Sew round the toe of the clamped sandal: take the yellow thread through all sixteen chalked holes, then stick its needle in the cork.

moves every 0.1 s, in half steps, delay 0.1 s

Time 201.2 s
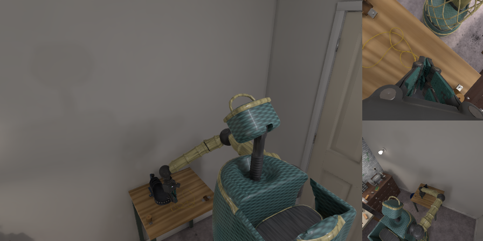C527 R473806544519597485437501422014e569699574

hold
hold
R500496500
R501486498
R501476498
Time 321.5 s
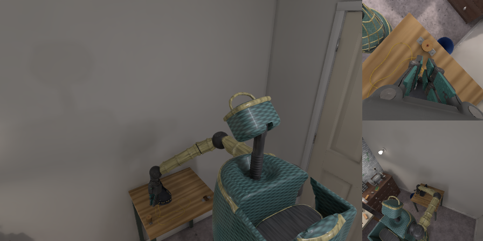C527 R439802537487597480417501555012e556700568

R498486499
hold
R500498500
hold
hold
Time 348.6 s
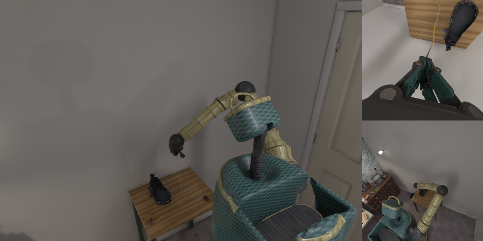C527 R478726559500576565402514483001e578617557

R464596424487550502500
R461590434483550508500
R458586442479550515500
R456580457477548519500
R455580466473546521500
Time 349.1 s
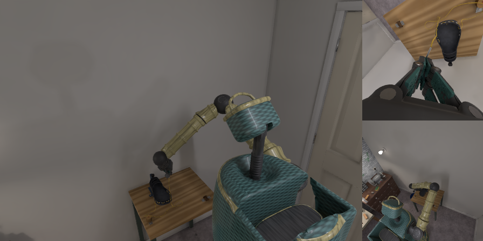C527 R468748544517585549403506524001e554637557

R452578475472544523500
R450578482473544526500
R448580489472544527500
R444582496470542526500
R440584506469540528500
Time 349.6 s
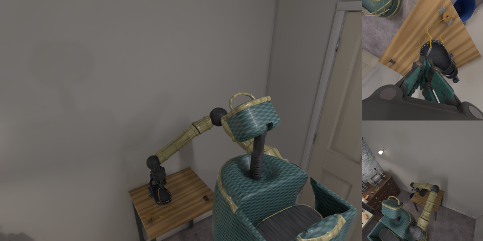C527 R453771540511598516423498564001e550661563

R440586518468538530500e524610531
R445592530470538531500e527616528
R453592542473534528500e532612524
R483578555484520518500
R510562560
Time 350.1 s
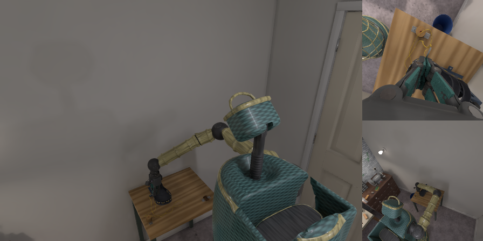C527 R443794550492599494443501582001e556689569

R520546552
R520546536502500501500
R511542521
R505538508
R500526500
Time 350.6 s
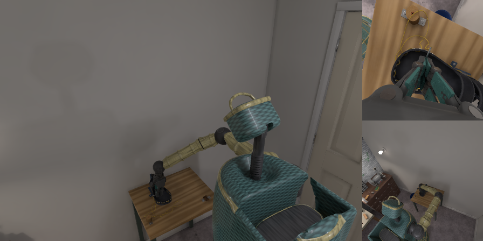C527 R446805556492599494444500583001e559696570

R500512500
R500504500
hold
hold
hold
hold
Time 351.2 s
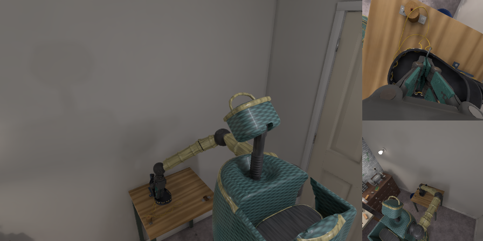C527 R446807556492599494444500583001e559697570

R500504500
R500508500
R501510498
R501510498499500502500
hold
R500502500500500500510
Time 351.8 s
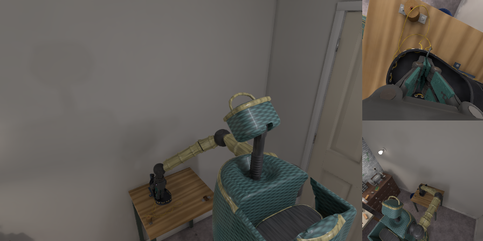C527 R446809556491599494443500582001e559699570

R500500500500500500506
R498500499
hold
R500498500
R500490500498500503500
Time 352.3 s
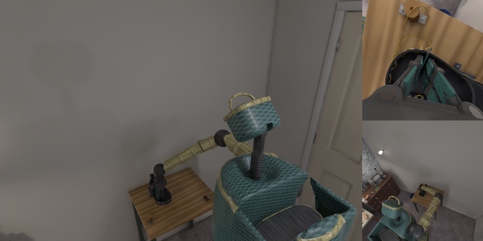C527 R446809556491599494443500582012e559699570

R498480499496500507500
R495468497489500514500
R492460493484500523500
R486466489481500528500
R479476488480500530500
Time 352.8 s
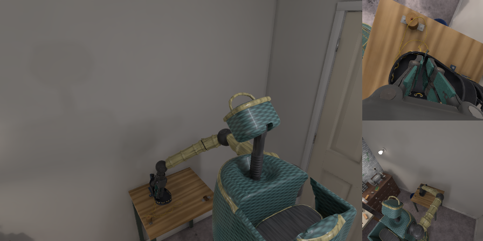C527 R444801555476596483443500583012e569700574

R476484485479500531500
R475490483479500531500
R477494484479500531500
R479498485480500530500
R483502490487500522500
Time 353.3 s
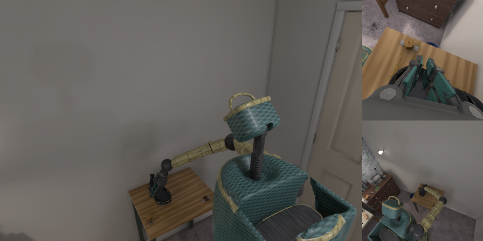C527 R439799551453582468443500582012e581716575

R490504494492500514500
R493500496495500509500
R498502496
hold
hold
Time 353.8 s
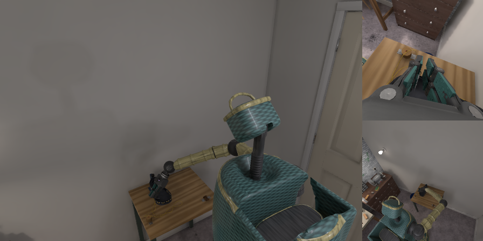C527 R436799549446575463443500582012e583721574

hold
R499502497499502502500
R496504495
R496506495498500503500
R494506494
hold
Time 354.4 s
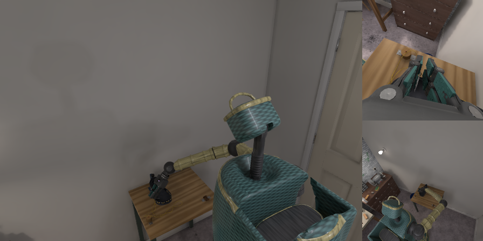C527 R436800549444574462444500583012e583723573

hold
R500500500500502500488
hold
R501500498500500500500
hold
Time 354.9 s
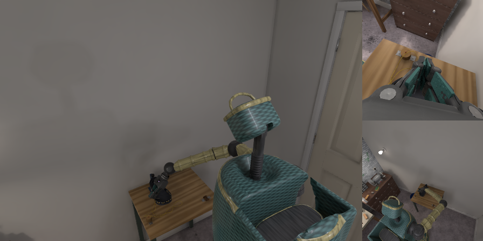C527 R435800548444574463444500583001e583723573

hold
hold
hold
R496496500502500497500
R492492498504500493500
R485486491508500486500
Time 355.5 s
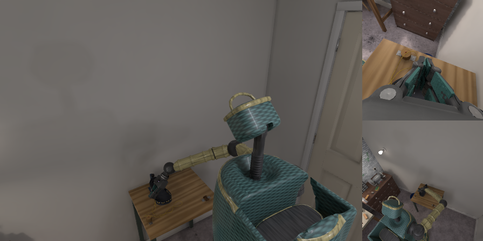C527 R435800548446576463444500583001e581721573

R479482488512500479500
R469482481517498475500
R462486477516498477500e418446481
R458494472513500482500
R460504473506500490500
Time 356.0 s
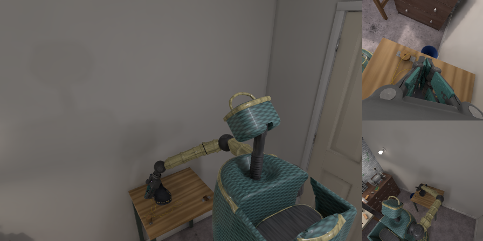C527 R425797542462589474443500582001e563707570

R474516482503500495500
R488520493
R498518499
R502512501
hold
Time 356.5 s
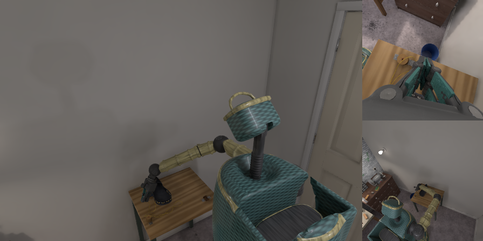C527 R423800541463589474443500582001e557709567

hold
R501500498
hold
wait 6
R500500500
R500504500505500496500
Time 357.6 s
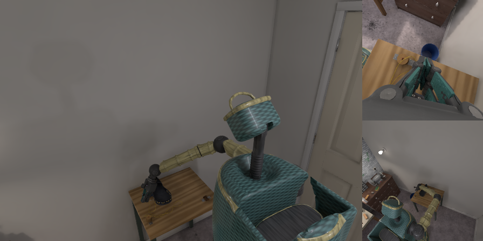C527 R423801541463589474443500582001e557709567

R502506501507500492500
R500508500506500490500
R500510500507500488500
R502512501508500486500
R503510502510500487500
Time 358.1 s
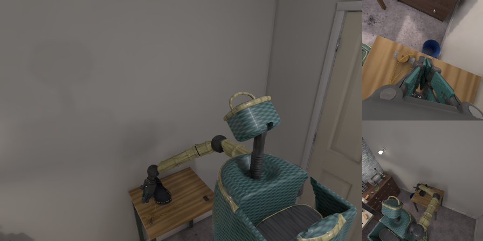C527 R424803541472594480443500582001e552706565

R506508501509500489500
R507506504505500491500
R509506505504500493500
R509504505504500493500
R509504505
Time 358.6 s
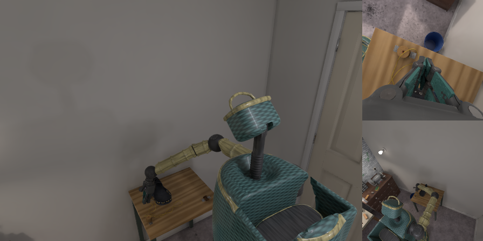C527 R425805542479597486443500582001e548703563

R507502504502500497500
R509502505
R509500505
R509500505
R509500505
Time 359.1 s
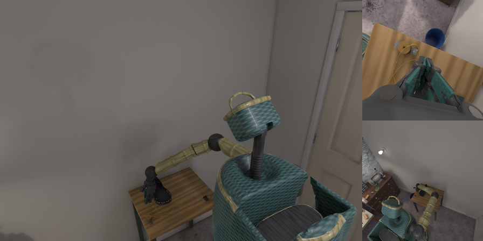C527 R428806544481597486443500582001e549702564

R510502506
R510502506
R509502505
R509500505
R509500505
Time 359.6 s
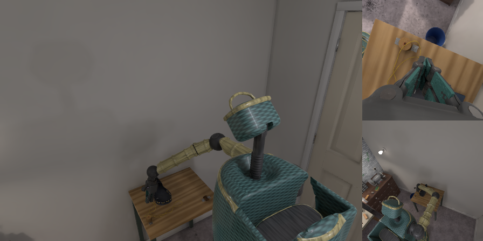C527 R430806545481597486443500582001e551702565

R509500505
hold
hold
hold
hold
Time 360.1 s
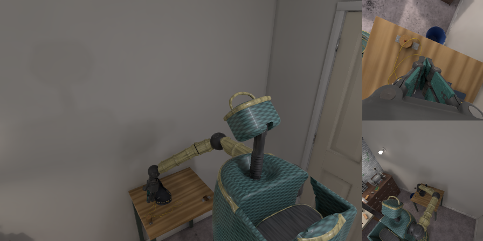C527 R431806546481597486443500582001e552702566

hold
R500500500500500500510
R500500500500500500506
hold
hold
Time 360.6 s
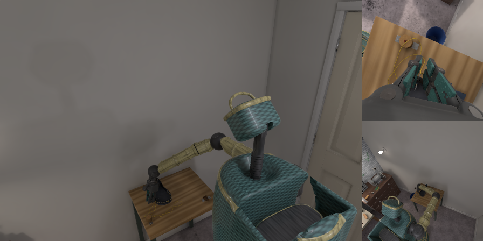C527 R431806546481597486443500582012e552702566

R500494500
R498482499
R498474499
R499472497
R499480497
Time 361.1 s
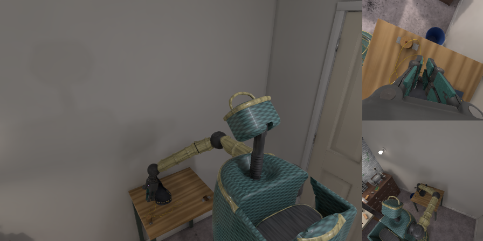C527 R431802546481597486443500583012e553699566

R498488499
hold
hold
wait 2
R507498504504500498500
R514498511507502492500
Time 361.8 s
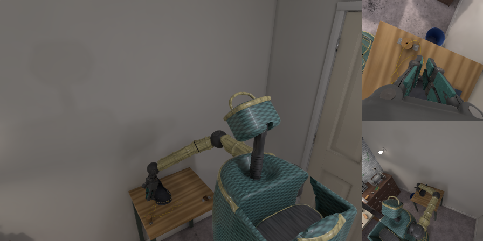C527 R431800546481597487443500582012e553698566

R526498518510502483500
R539500524516502474500
R546498528520500470500
R545500530521500469500
R540510527518502471500
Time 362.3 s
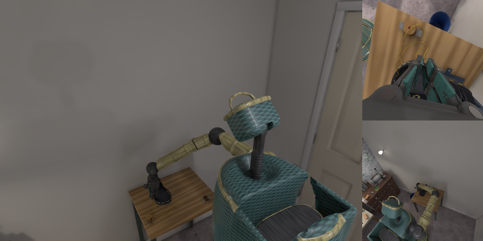C527 R440800552500600500444500583012e547689564

R532524520515502476500
R517534510509500485500
R503534502
R498526499
R498514499
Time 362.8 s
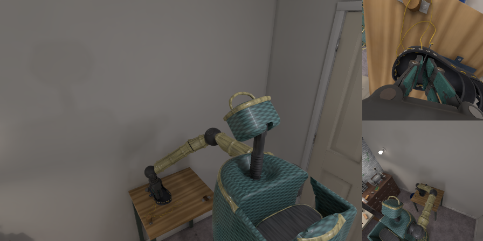C527 R445807556514599509445501583012e542691561

hold
hold
R500500500500500500488
hold
hold
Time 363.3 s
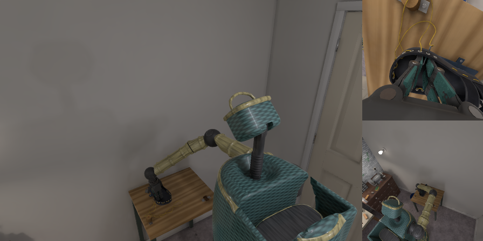C527 R445808556514599509445500583004e542692560

hold
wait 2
R500498500504500498500
R502496501507500492500
R507494504510500487500
R512496507511500481500
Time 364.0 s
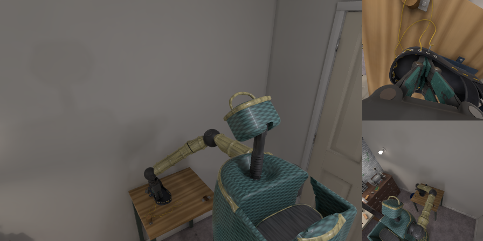C527 R445808556517598512445500583001e539691558

R517498510509500485500
R521500512506500490500
R526496518501500498500
R528492519497498505500
R528482519488498516500
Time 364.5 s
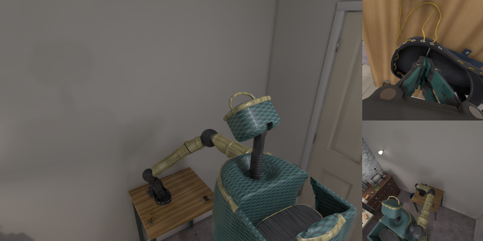C527 R452807560525595517444500583001e540688559

R519474514483498525500
R502480504480500530500
R483494490480500530500
R468508480480500530500
R463514480481500528500
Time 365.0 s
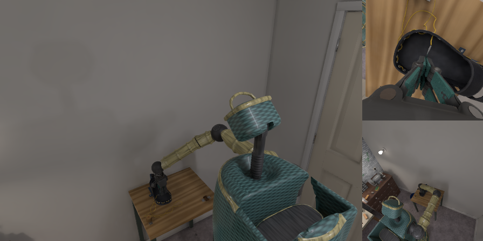C527 R450804560500600500444500583001e556690569

R474518484485500521500
R485518493492500514500
R493516496496500507500
R497510498498500503500
hold
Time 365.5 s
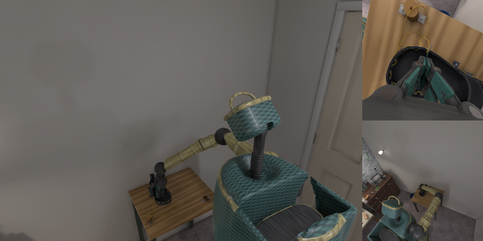C527 R447808557489599492444500583001e560697570

R500502500500500500510
R500500500500500500506
hold
hold
hold
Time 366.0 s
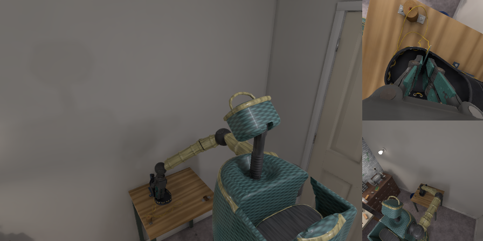C527 R446808558489599492444500583012e560697570

R501492498498500503500
R499482497496500507500e524506510
R495468497491500515500e537508516
R491462492485500521500
R485466491482500526500
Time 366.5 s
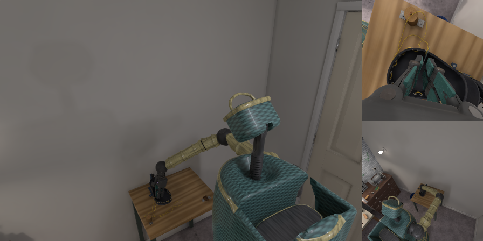C527 R445802557479597486444500583012e568698573

R477480484480500530500
R474486482479500531500
R475490483480500530500
R475494483480500530500
R476498485482500529500
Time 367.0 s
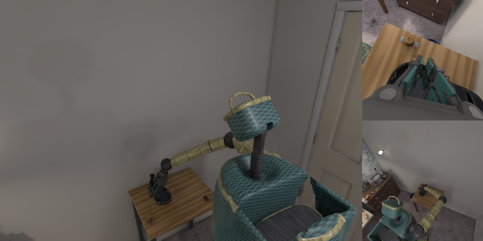C527 R439798552455584469444500583012e579711575

R481502489488500521500
R490502494492500514500
R494502494
hold
R498498499499500502500
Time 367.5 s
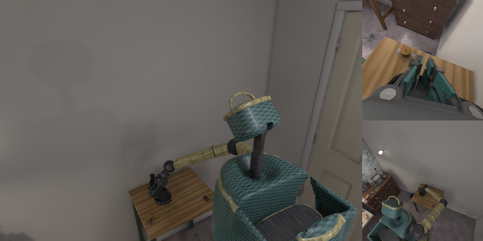C527 R436799550446576463443500583012e582720574

R498500499
hold
hold
hold
R498502499
R495506497
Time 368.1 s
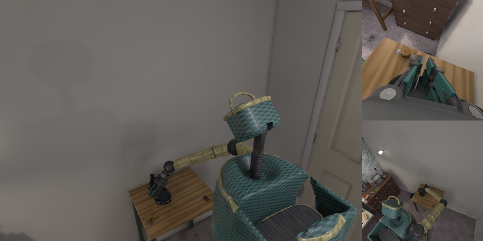C527 R436799550446575463444500583012e582720574

R494508494499502502500
R496508495
hold
hold
R500500500500500500488
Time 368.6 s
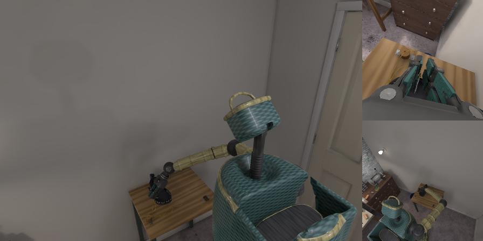C527 R435801549445575463444500583012e582722573

hold
hold
hold
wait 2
R498498499504496493500
R498496499508490486500
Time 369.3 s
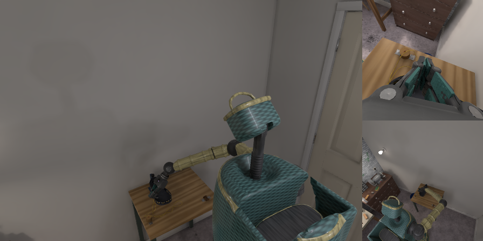C527 R435801549445575463444500583001e581721573

R499494497516480477500
R503494495525470471500
R505492496530460469500
R509496496528452473500
R514498497523444481500
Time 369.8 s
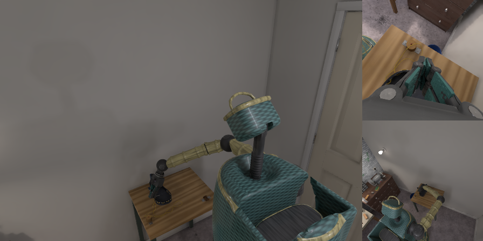C527 R436799549472591469424500565001e564707571

R517498499516438489500
R520500502510436495500
R521502504505436499500
R521502504503438499500
R523500505503438499500
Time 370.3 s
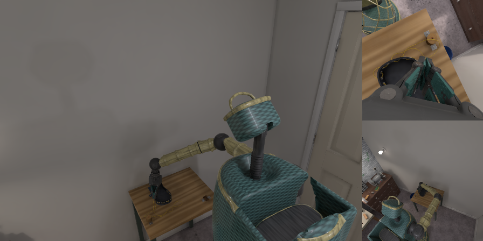C527 R441799549498595470400500508001e557705568

R524500507503436499500
R523500509503436499500
R521502508503438499500
R520502510504436500500e490502494
R521502512503436502500e490498497
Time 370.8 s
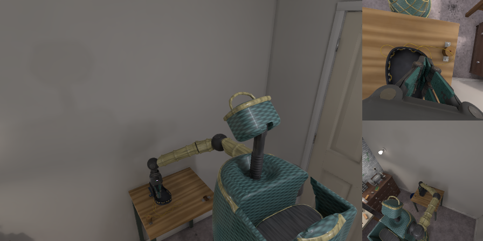C527 R447799552514596476413500451001e553705566

R521500512502436501500e492492498
R518500516502436501500
R518500516503438502500
R517500518503438502500
R517500518502436501500
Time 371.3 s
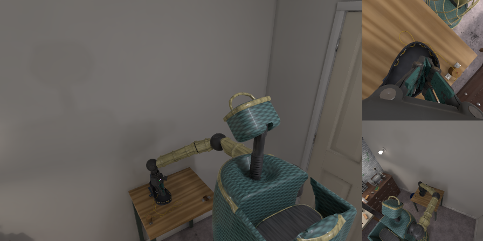C527 R452800556522597488449500414001e553702566

R516500517501436503500
R513502517501436503500
R512504519501436503500
R508506517499438502500
R503512514500446500500
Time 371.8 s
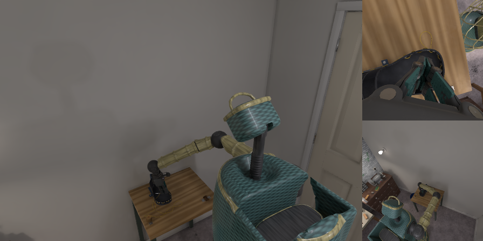C527 R456800561523597502507500400001e554699567

R499520509501456498500
R497520505501470498500
R496512502501484498500
R498506499500492500500
hold
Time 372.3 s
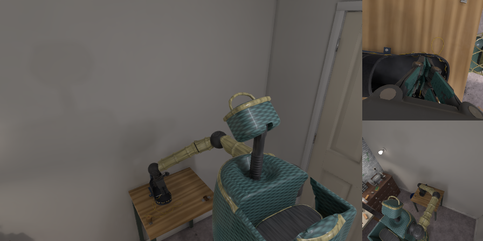C527 R456804562523597509536500407001e552699566

hold
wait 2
R498500499
R498502496
R496502495
R493502496
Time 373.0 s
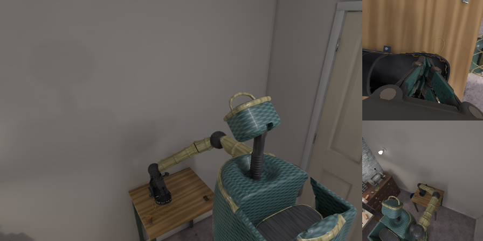C527 R455805562523597509537500407001e552700566

R490500497
R491500495
R492500498
R492500498
R490500497
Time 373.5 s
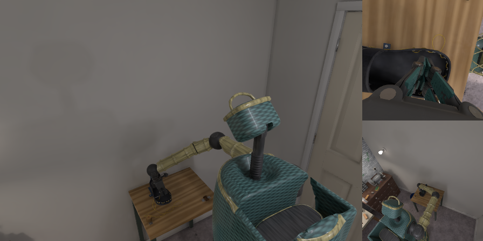C527 R453805561523597509537500407001e550700565

R489502495
R489502495
R490502494
R491502495502500501500
R490502497501500503500
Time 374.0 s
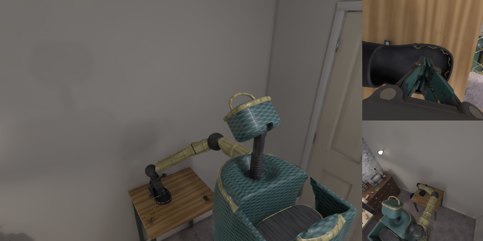C527 R450806560523597509537500407001e547701563

R490500497
R490502497499500502500
R490502497499500502500
R490502497498500503500
R491500495
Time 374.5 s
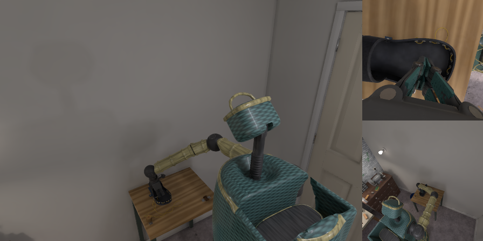C527 R448806559521597508537500407001e546702562

R491502495
R489502495501500503500
R489502495500500504500
R492500498
hold
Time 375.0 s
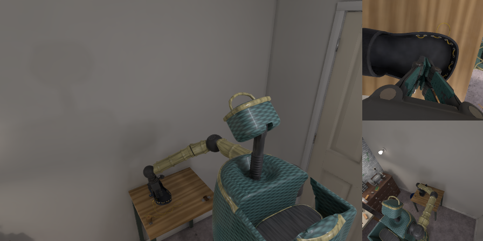C527 R445807558518598508537500407001e545703562

hold
hold
R500498500500500500510
R500498500500500500506
hold
hold
